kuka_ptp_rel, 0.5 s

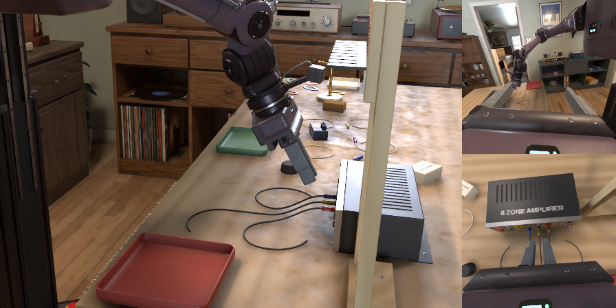R joints 79 44 -105 96 -47 -32 133, 579 -181 883, 50 0 -87, 0 -100 0, 14. L joints 38 84 -62 113 -18 63 -142, 384 166 1094, -8 -99 -7, -98 9 -19, 110. Torso joints 789. Camera 631 -1041 1224, -19 92 -34, 98 21 2

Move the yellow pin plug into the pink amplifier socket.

R: PTP_REL {A1 -1.72, A2 -2.16, A3 -0.29, A4 -4.63, A5 2.45, A6 0.86, A7 -1.93}
